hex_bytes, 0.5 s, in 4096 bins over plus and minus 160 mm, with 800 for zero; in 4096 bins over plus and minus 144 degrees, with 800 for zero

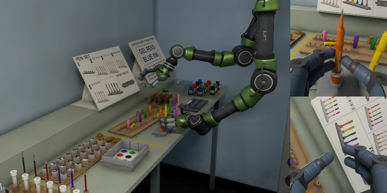R -14 457 1729, -88 44 18, -28 -78 56, 15, tips 0 -17 146, 12 15 147, -12 16 147. L 84 621 1579, -88 17 44, 45 0 89, 7, tips 0 12 146, 12 -13 147, -12 -12 147. Base. Camera 1545, 0 30 95, 100 0 0

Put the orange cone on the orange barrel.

3046DB77681C5EAAC9E0E800800800800800800800800800800800800800800800FFF800800800800800800800800800800800800
